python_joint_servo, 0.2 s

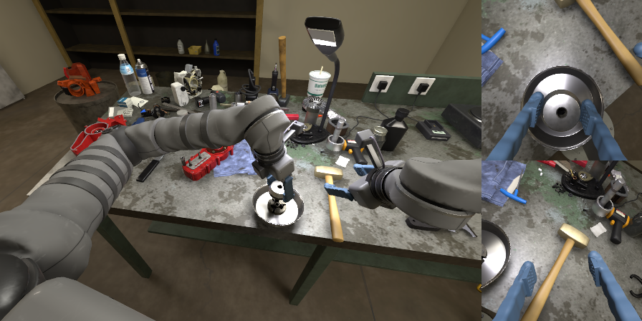R joints 129 36 -132 137 -151 63 50, 515 -108 145, 68 20 -71, 62 -67 41, 75. L joints 73 32 -68 122 -148 116 6, 474 46 97, 26 -20 -94, -62 -79 0, 52. Camera 98 27 532, 69 25 -68, 34 -94 0
right.servo_j([2.257, 0.625, -2.309, 2.389, -2.629, 1.098, 0.876])
right.gripper.move(0.075)
left.servo_j([1.280, 0.563, -1.194, 2.121, -2.590, 2.021, 0.113])
left.gripper.move(0.052)

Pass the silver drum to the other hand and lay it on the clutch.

right.servo_j([2.256, 0.625, -2.309, 2.388, -2.631, 1.098, 0.878])
left.servo_j([1.269, 0.556, -1.233, 2.127, -2.604, 2.007, 0.143])
left.gripper.move(0.043)
